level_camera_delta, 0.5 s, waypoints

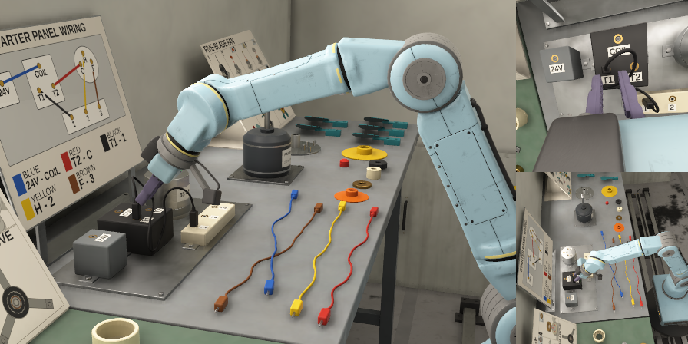R -184 377 1101, -58 80 14, 23 0 97, 22. Base. Camera 481, 0 29 96, 100 0 0

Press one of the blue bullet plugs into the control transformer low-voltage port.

R522435510512494498500 B500500500
